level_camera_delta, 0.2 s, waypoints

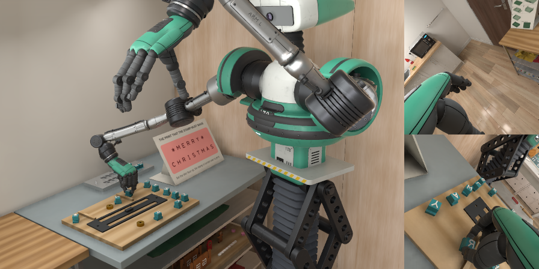R -305 686 1532, 0 100 -1, 93 0 -37, 5, tips 15 31 124, 16 59 126, 7 43 69, -10 40 61, -21 40 55. L -87 153 720, 0 100 0, 84 0 54, 96, tips 15 12 123, 21 -106 124, 4 -106 125, -13 -107 122, -28 -104 102. Base. Camera 728, -1 29 96, 100 3 0

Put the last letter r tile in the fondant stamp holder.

R500497500500500500495t502516495i503483494m500500498r500500498l500500499 L500500500 B500500500
